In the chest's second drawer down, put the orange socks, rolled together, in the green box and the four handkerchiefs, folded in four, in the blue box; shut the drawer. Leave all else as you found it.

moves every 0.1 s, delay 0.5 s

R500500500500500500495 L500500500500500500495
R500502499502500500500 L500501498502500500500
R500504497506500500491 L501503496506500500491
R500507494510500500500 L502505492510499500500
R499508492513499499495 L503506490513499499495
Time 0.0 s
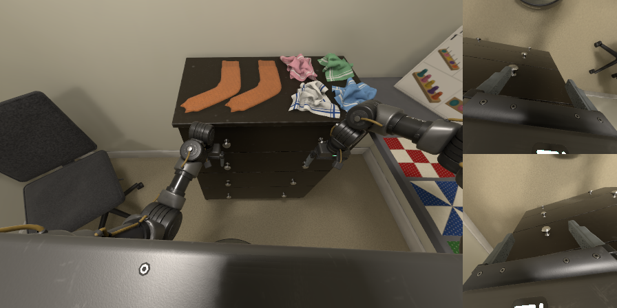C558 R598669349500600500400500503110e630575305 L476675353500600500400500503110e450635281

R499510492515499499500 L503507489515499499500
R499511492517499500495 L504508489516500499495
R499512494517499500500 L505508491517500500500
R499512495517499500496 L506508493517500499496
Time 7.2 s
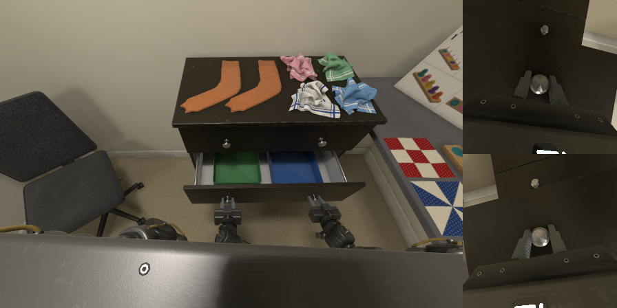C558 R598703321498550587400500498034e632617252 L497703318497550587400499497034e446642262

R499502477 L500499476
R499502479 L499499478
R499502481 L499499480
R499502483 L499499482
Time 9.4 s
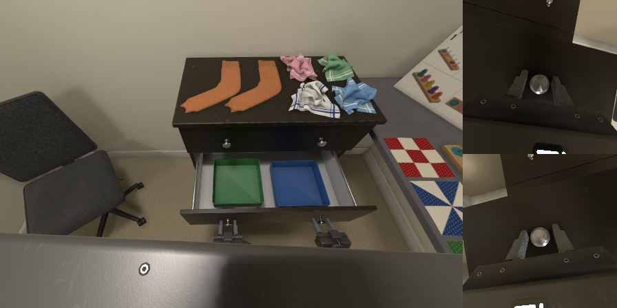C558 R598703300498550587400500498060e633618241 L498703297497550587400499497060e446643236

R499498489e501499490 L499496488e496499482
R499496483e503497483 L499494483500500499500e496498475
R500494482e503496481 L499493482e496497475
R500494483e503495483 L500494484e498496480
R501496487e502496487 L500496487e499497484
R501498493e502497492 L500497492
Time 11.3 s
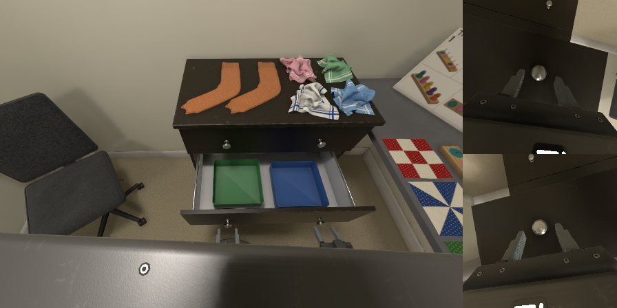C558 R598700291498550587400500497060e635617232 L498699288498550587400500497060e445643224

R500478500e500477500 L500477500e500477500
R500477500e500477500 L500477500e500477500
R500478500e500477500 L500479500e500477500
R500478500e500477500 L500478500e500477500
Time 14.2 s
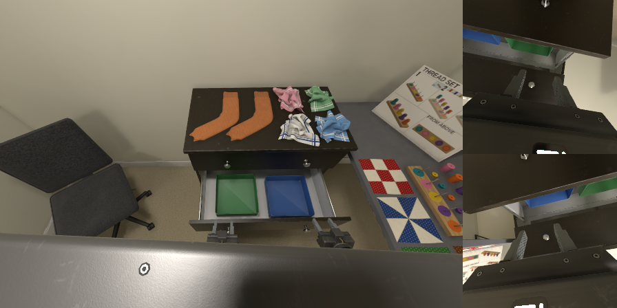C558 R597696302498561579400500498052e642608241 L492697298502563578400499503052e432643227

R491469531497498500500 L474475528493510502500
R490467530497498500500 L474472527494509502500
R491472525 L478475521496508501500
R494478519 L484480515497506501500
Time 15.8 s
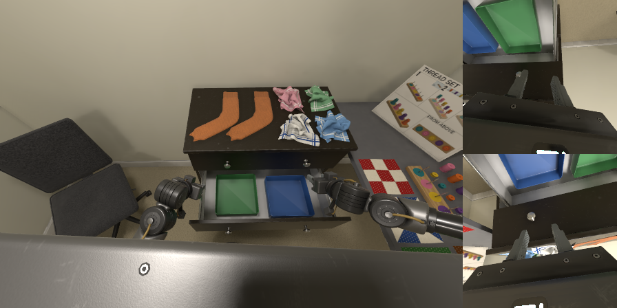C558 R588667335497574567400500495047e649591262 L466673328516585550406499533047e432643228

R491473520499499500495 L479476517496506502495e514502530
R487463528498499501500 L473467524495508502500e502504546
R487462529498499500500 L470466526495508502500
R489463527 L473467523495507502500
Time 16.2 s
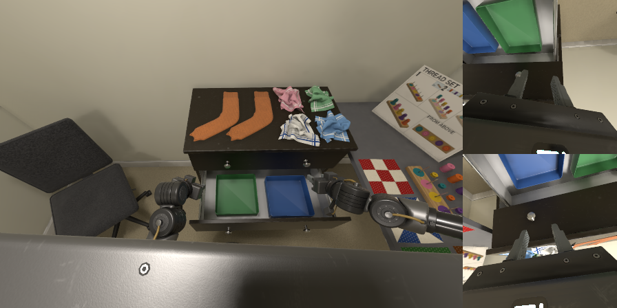C558 R588667335496574567400500495047e649591262 L466673328517585550406499533047e446642226

R491465523498499500500 L476469519495507502500
R493470518 L480473515496506501500
R495475516498500500497 L483478513497505501497
R496486510499500499500 L489486510498503501500
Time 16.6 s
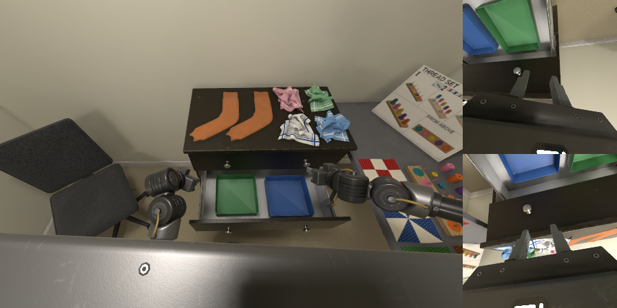C558 R585657343495575566400499494042e648585272 L458664334519587545408499540042e450643240

hold
R499499501 L499499501
hold
hold
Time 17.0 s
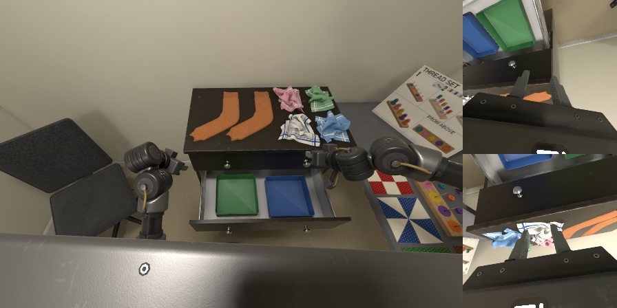C558 R581644351495576564400499493042e645579284 L449652342521590538412500548042e445643257

hold
hold
hold
R500500499
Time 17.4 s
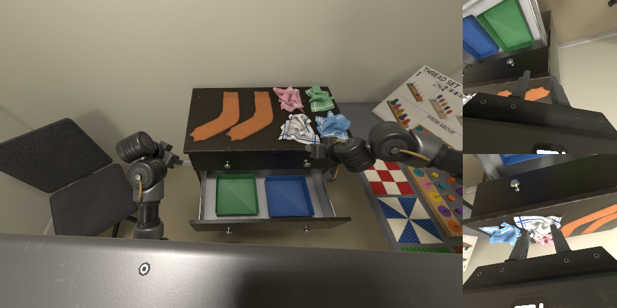C558 R581641354495577564400500493042e644579286 L447650343521591536413500550039e444642260

hold
hold
hold
hold
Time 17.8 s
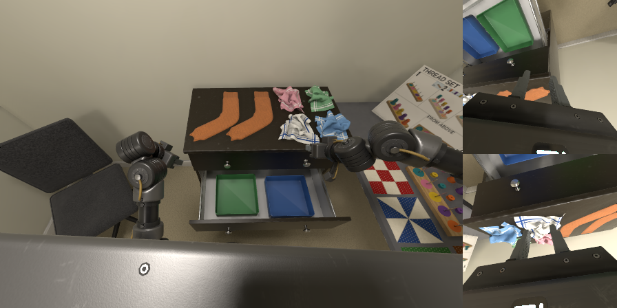C558 R581641354495577564400500493039e644579286 L447650343521591537413500550039e444642260

B505500500
B515500500
B530500500
B544500500
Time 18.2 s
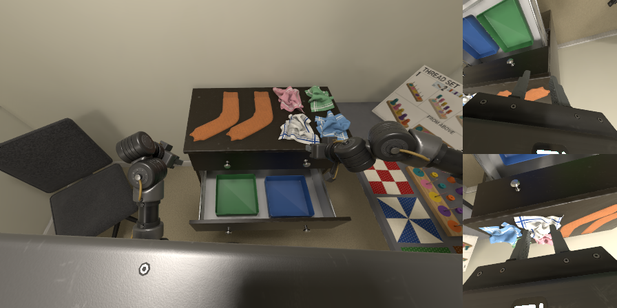C558 R581641353495577564400500493039e644579286 L447650343521591537413500550039e444642260

B555500500
B561500499
L500501502 B564500499
B564500499
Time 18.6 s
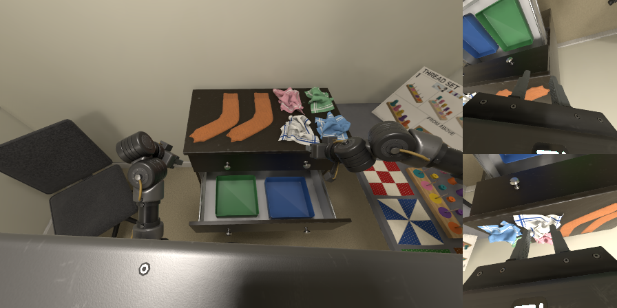C557 R581641354495576565400500493039e644579289 L447649344521590537413499550039e444643262

B560500500
B552500500
B542500500
B529500500
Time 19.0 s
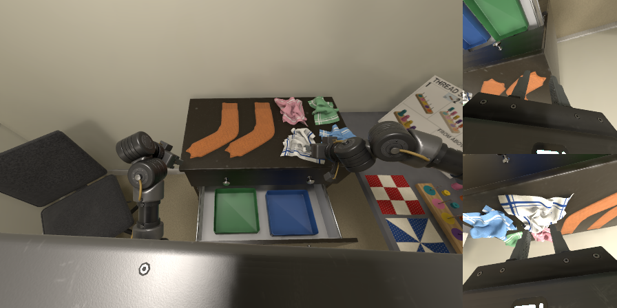C558 R581642353495577564400500493039e644579282 L447650343521591536413500550039e444642256

B514500500
hold
hold
hold
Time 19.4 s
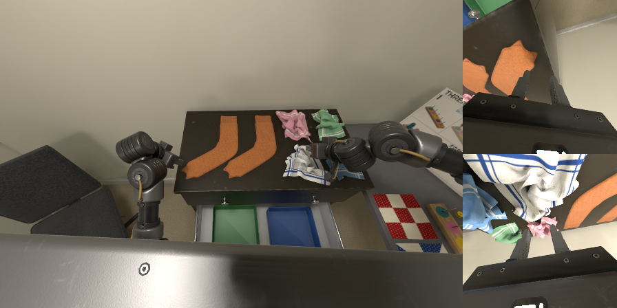C558 R581642353495577564400500493039e644578285 L447650343521591536413500550039e444642259

hold
hold
hold
hold
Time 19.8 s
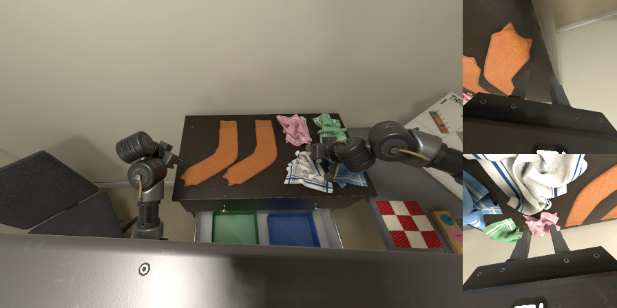C557 R581641354495577564400500493039e644579287 L447650343521591537413500550039e444642260

hold
L500499499
L502498503501500500500
L506495509502500501500
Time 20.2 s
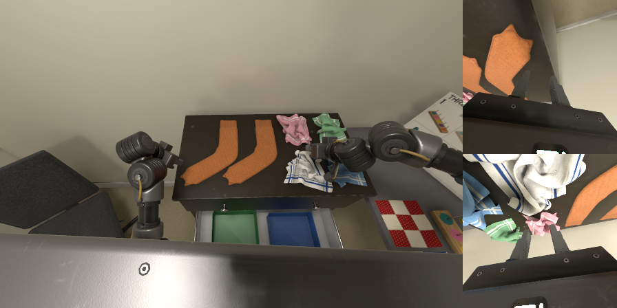C558 R581642353495577564400500493039e644579286 L447650343521591536413500550039e444642259

L511489516505501502500
L517483522507501503500
L524476528510501504500
L531470532513502504500e496495522
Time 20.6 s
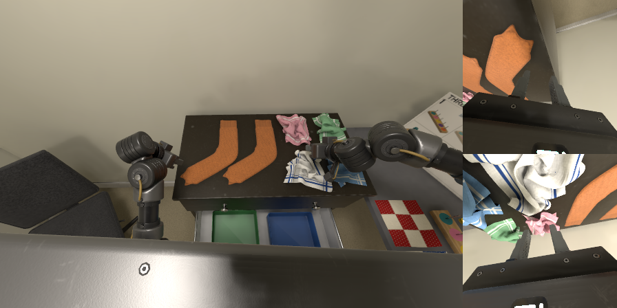C558 R581641353495577564400500493039e644579287 L448650344521591537413500550039e444642260

L539464534516503503500e499493525
L550458535518504502500e499491528
L560454531520506501500e495489532
L569452525521508499500e495487533
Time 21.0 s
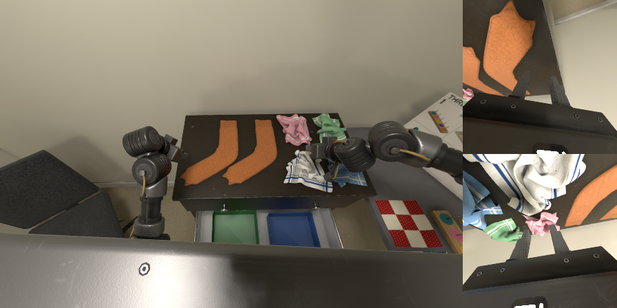C558 R581641353495577564400500493039e644579287 L454643352517588545414492550039e442641266

L577453516522511496500e495485534
L584457504521515494500e495483534
L589465490519519494500e494482534
L590478476515522494500e494479534
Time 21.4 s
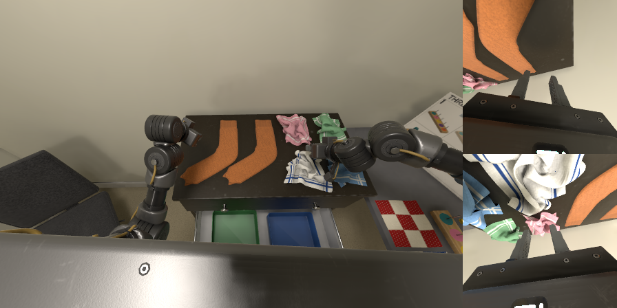C558 R581641353495577564400500493039e644579286 L472628365516576563417476551039e440638277

L586494462511524494500e492477533
L576511450504526495500e492476531
L557521448499525496500e490475530
L533519455496522497500e484468532
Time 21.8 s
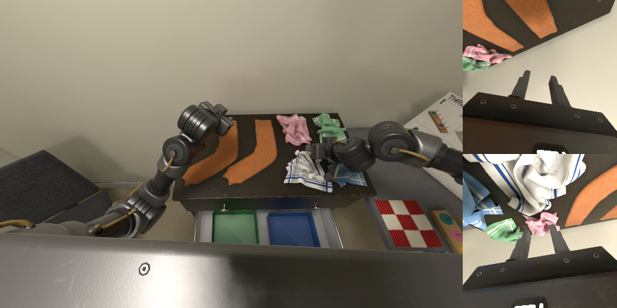C558 R581641353495577564400500493039e644579286 L504611368533555577425465557039e436630293

L512517464493517497500e477462534
L497517472489513499500e475455535
L484522477486510502500e475452532
L473526482484507506500e475451528
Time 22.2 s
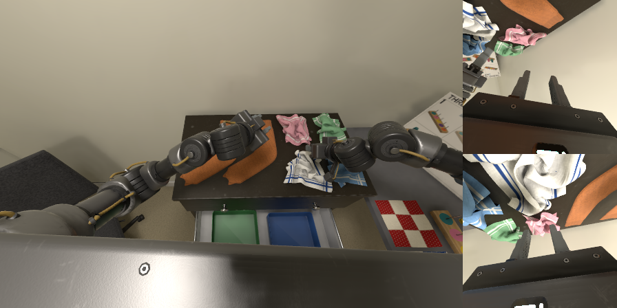C558 R581641353495577564400500493039e644579286 L535614350562545564447464576039e431619307

L464529485483503509500e476452524
L457529490483499511500e478452520
L452527494483496512500e479455516
L450523498484494512500e481458512
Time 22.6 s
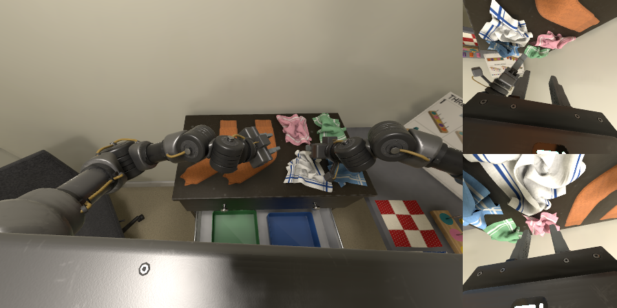C558 R581641353495577564400500493039e644579286 L535620340571551549459474587039e422603320

L450520500486492512500e483463509
L452516501488490512500e486466508
L456512501490490511500e490472505
L462508502492491509500e490476503
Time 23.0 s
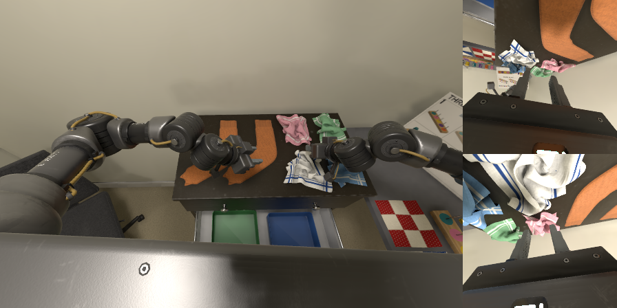C558 R581642353495577564400500493039e644579286 L519631335563569535461489591039e413586327

L470506501494493507500e492481502
L479504501495495505500e496487501
L488502501497497503500e498492501
hold
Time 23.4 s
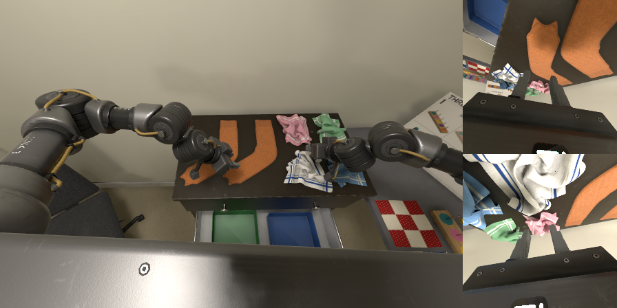C558 R581641353495577564400500493039e644579286 L500638335548583529451498587039e407573330

L499500500
hold
hold
R493501508 L502501500
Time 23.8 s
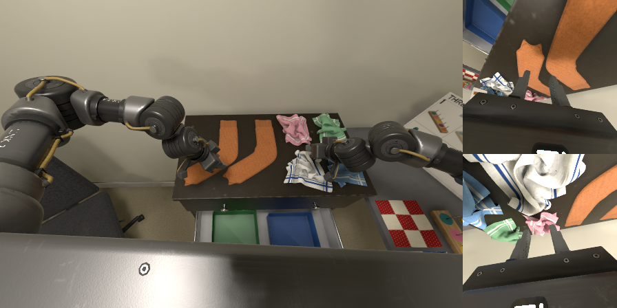C558 R581641353495577564400500493039e644579286 L491640336539588526444500583039e404567330

R486502517500501500500 L504504500
R478503527 L505506500
R474503533499502500500 L506507500
R469503538 L507508500
R467504540499502500500 L509509499
